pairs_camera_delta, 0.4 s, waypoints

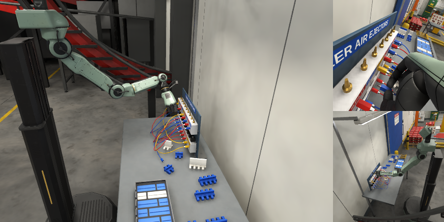R 66 14 1593, 28 83 48, 14 45 -88, 0, tips 22 41 129, 24 67 131, 8 54 76, -13 52 67. Base. Camera 885, 1 -90 -43

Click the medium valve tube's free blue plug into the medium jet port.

position x=+16 y=-2 z=+1 rotation rx=-0.5 ry=-2.0 rz=+0.7 thumb thumb_x=+1 thumb_y=+4 thumb_z=-2 index index_x=+1 index_y=-6 index_z=-4 middle middle_x=+0 middle_y=+0 middle_z=+0 ring ring_x=+0 ring_y=+0 ring_z=+0 | base forward=+0 left=+0 turn_left=+0.0
